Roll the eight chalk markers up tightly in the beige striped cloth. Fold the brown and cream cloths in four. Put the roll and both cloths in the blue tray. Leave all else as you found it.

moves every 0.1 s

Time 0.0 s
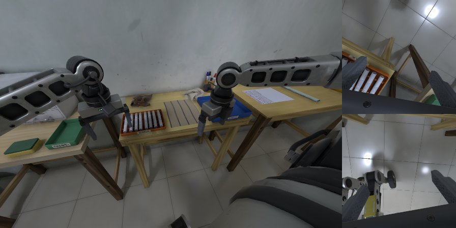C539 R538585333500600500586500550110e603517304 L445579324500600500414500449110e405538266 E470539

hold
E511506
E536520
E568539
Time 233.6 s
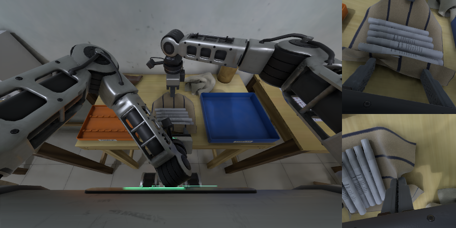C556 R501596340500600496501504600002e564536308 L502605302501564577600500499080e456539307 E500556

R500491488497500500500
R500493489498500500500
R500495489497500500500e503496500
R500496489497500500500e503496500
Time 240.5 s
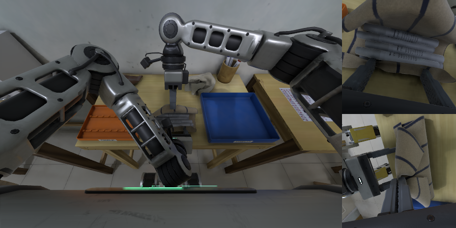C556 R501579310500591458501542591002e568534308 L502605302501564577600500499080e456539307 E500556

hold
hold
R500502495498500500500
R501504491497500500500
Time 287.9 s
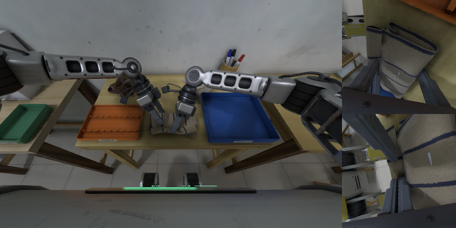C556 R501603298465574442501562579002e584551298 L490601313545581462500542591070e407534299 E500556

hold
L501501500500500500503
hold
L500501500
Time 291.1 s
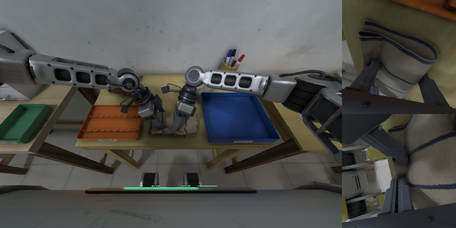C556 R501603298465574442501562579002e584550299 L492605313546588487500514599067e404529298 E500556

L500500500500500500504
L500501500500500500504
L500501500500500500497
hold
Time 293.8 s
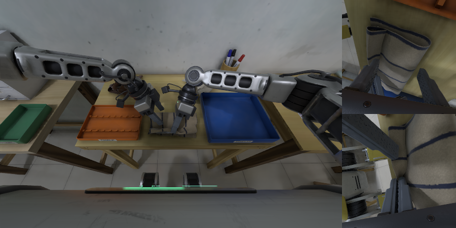C556 R501603298465574442501562579002e584550299 L490599314546588487500514599068e401526296 E500556

L494495501
L493496500
L491497499502500499500
L489498498504500497500
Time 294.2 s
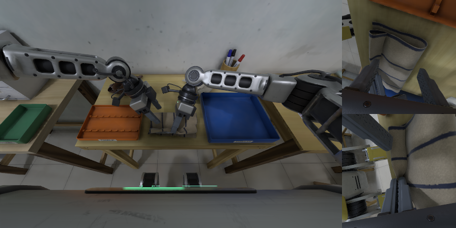C556 R501603298465574442501562579002e584550299 L486597314546588488500513599068e398525294 E500556

L484499496505500497500
L481499494505500497500
L477499493504500497500
L474499492504500497500
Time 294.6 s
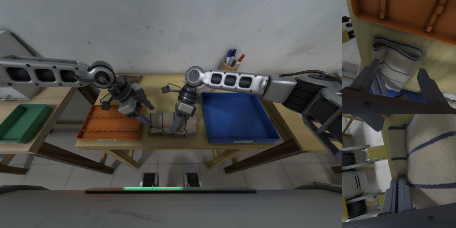C556 R501603298465574442501562579002e584550299 L480596313550587494501507600068e389526286 E500556

L472500491504500497500
L473500491504500498500
L483500494503500499500
hold
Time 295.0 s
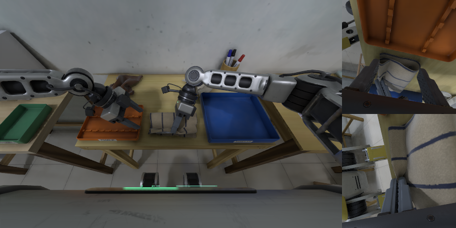C556 R501603298465574442501562579002e584550299 L468596309553585500500500600068e380526274 E500556

hold
hold
hold
hold
L500500498503506503512
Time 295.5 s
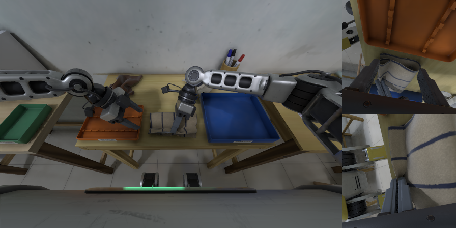C556 R501603298465574442501562579002e584550299 L468596309553585500501500600068e380526274 E500556

L499500495505513505500
L500500494507516507500
L500500494507516507500
L500501494507516507500
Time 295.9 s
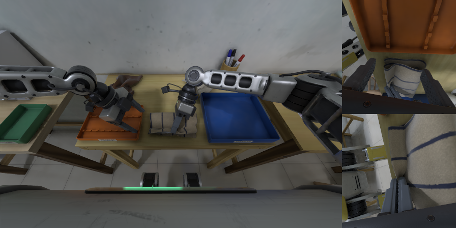C556 R501603298465574442501562579002e584550299 L468596307545589497522492597080e382525277 E500556

L500501494507516507500e508493510
L500501493507516507500
L501500493507516507500
L500500494507515507500
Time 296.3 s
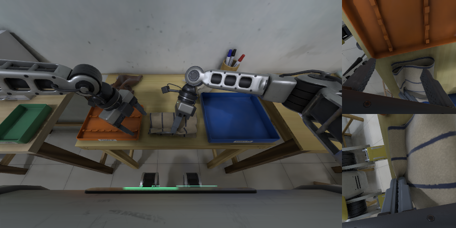C556 R501603298465574442501562579002e584550299 L468597304536593497543486589080e385523281 E500556

L500501494507515507500
L500501494506516506500
L501501494506516506500
L501501494507515507500
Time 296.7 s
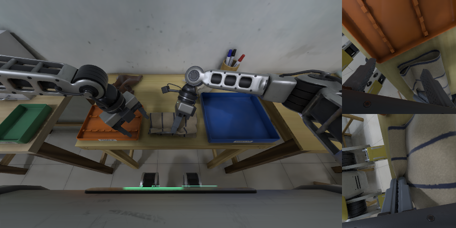C556 R501602298465574442501562579002e584550299 L468597301525597500566483573080e388521284 E500556

L501501494507515507500
L500501494507516507500e511493510
L500501494507516507500e511492510
L501502494507516507500e513494511
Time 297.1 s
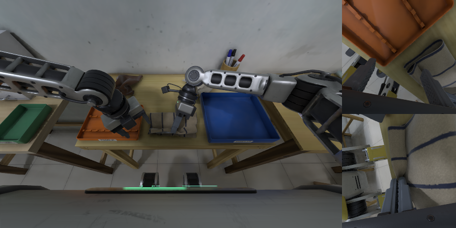C556 R501603298465574442501562579002e584550299 L468597299515599506583484554080e392518289 E500556

L501502494507515507500
L502502494507514506500
L503502494507514506500
L505503493507514506500
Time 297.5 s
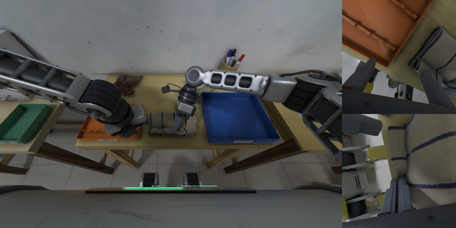C556 R501602298465574442501562579002e584550299 L469598296508599514594488533080e398517293 E500556

L508504493507514506500
L509504494507513506500
L510504494507513507500e530498518
L512504494507513507500
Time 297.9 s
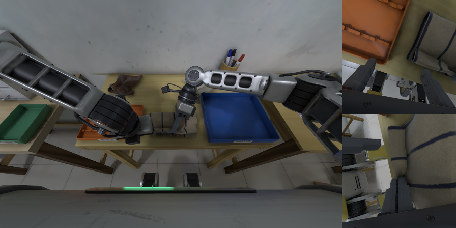C556 R501602298465574442501562579002e584550299 L472599294503598522599493515080e409517300 E500556

L513503495507513506500
L514503495509508504500
L517503496512503501500
L520503497513500500500
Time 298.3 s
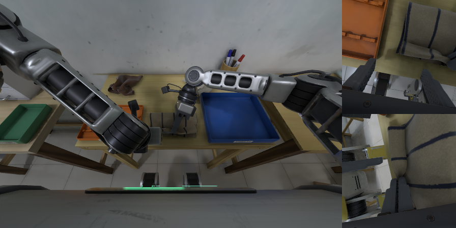C556 R501603298465574442501562579002e584550299 L479601291500593536600500499080e424520307 E500556

L522502498512500500500
L524502499510500499500e542512506
L524503499507500499500
L524504499505500500500
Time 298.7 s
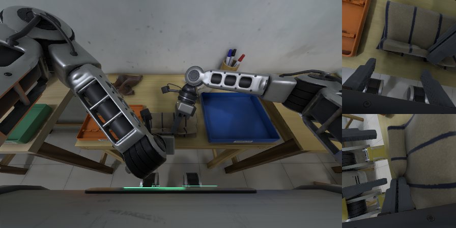C556 R501602298465574442501562579002e584550299 L489602291500587550600500500080e441526309 E500556

R500500500 L524504500505500500500
L521504500506500500500
L516504500505500500500
L511504501503500500500
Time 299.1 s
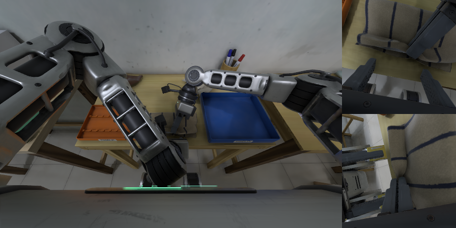C556 R501602298465574442501562579002e584550299 L497604291500583556600500500080e453531309 E500556

L508504502
L506504503
L506504503
L504505504
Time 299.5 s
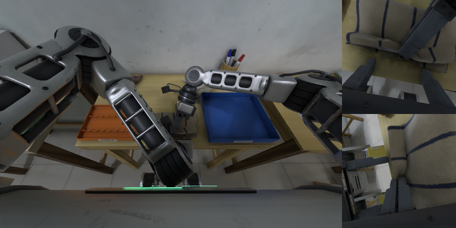C556 R501602298465574442501562579002e584550299 L501605292500582557600500500080e455532308 E500556

L502504505
L501502504
hold
L500500500
